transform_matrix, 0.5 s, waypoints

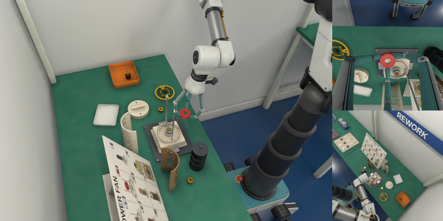R 397 -211 102, 16 0 -99, 45 89 8, 40, tips 0 -26 199, 23 14 199, -23 14 199. Base. Camera 701 428 979, -20 -60 -78, -96 29 3
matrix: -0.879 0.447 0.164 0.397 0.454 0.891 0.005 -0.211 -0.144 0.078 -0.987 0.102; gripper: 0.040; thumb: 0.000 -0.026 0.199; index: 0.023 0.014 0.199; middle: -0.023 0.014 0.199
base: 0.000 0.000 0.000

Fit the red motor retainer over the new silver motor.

matrix: -0.876 0.445 0.189 0.451 0.454 0.891 0.004 -0.171 -0.166 0.090 -0.982 0.129; gripper: 0.026; thumb: 0.000 -0.013 0.195; index: 0.005 0.005 0.193; middle: -0.005 0.004 0.194
